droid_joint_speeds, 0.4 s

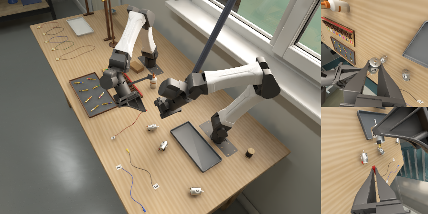R joints 36 21 100 30 50 53, 317 60 108, -9 74 -66, 14 67 73, 6. L joints 31 -25 131 45 73 38, 231 110 118, 25 -49 -84, 1 87 -50, 27. Camera 657 628 890, -40 -52 -75, -84 54 6

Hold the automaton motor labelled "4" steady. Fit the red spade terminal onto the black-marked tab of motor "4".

[0.10, -0.06, 0.09, -0.25, -0.04, 0.17, 1.00, 0.01, 0.00, 0.00, -0.02, 0.00, 0.09, 0.77]
